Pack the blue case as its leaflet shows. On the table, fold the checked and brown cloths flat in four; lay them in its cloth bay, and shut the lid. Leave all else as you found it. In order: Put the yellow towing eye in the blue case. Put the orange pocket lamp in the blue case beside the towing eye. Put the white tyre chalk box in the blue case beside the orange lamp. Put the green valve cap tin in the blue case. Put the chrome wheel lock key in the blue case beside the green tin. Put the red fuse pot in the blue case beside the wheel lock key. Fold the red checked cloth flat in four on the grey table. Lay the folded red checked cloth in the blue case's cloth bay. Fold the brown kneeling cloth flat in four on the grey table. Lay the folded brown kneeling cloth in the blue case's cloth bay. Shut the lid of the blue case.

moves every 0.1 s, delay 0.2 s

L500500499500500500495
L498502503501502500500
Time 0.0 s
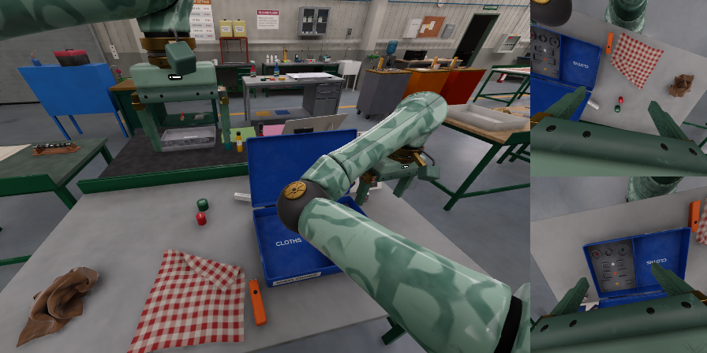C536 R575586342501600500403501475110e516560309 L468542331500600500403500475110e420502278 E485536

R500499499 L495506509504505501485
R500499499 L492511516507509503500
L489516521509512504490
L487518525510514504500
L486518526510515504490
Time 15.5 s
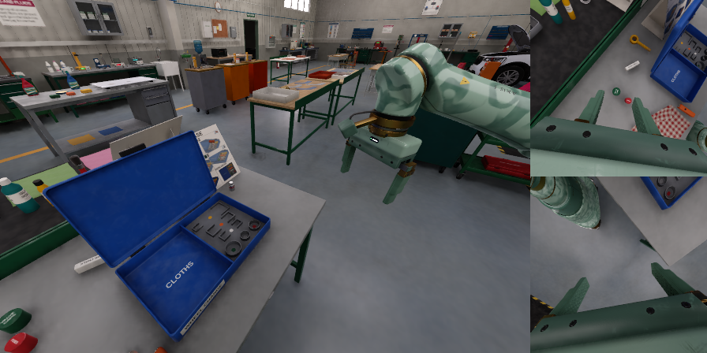C536 R557569334500600500459500591110e615534297 L320562290507588547599500485050e362541216 E485536

B505503449
B504502457
B503502466
B503501475
B502501485
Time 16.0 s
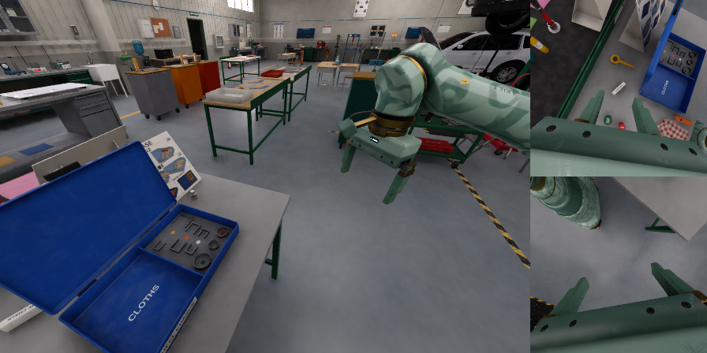C536 R557569334500600500459500591110e615534296 L320562290507588547599500485050e362541215 E485536

hold
hold
hold
hold
hold
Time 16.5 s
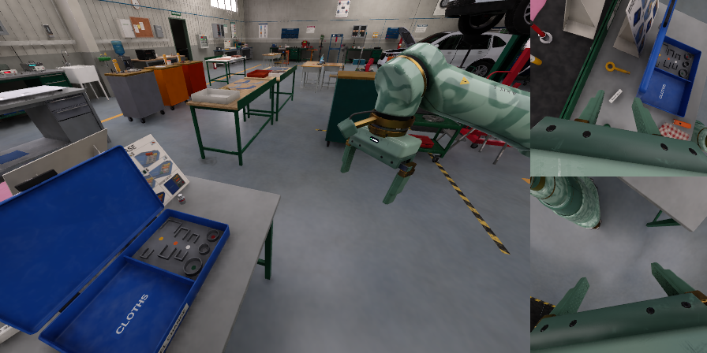C536 R557569334500600500459500591110e615534297 L320562290507588547599500485050e362541215 E485536

hold
R500501500 L500501500
R500505500e500505501 L500505500e500505500
R500510500e500510501 L500510500e499511500
R500515500e501516501 L500515500e499516501
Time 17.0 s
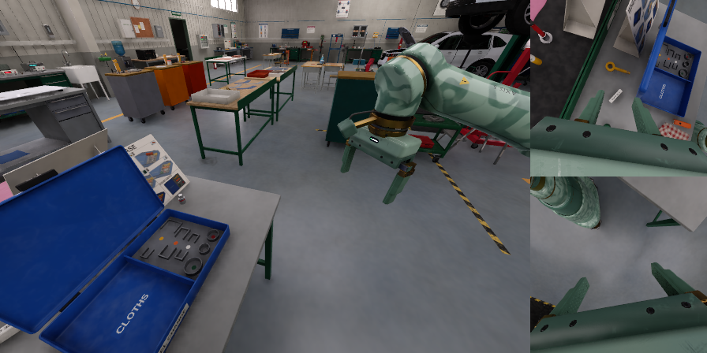C536 R557569334500600500459500591110e615534297 L320562290507588547599500485050e362541216 E485536

R500519500e501520502 L500519500e499520501
R500522500e501522502 L500523500e499521499
R501524500e501522502 L500524499e499520497
R501521500e501519502 L501520499500500500500e499518498
R500517500e501517502 L501517500e499517499
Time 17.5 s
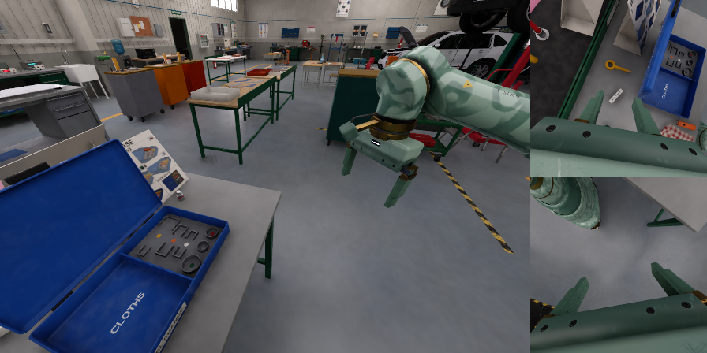C536 R558570333500600500459500591110e616535296 L320563289507588547599500485050e362542213 E485536

R500516500e500517503 L500516500e499517501
R500517499499500500500e500518503 L500517500e498518501
R500519499e501520503 L500520500e499519500
R500520500e501521503 L500520500e499519500
R500518500e501519503 L500517500e499517500
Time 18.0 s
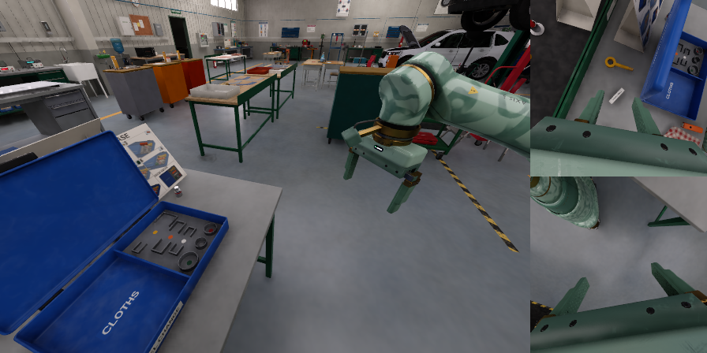C536 R558571330500600499459501591110e617535294 L321564286507588547599500485050e362542210 E485536

R501516500e501518503 L501515499e499516500
R501516500e501519503 L501517499e499517500
R500518500e501520503 L500519500e499518500
R500519500e501520503 L500520500e499518500
R500520500e501521503 L500519500e499518500
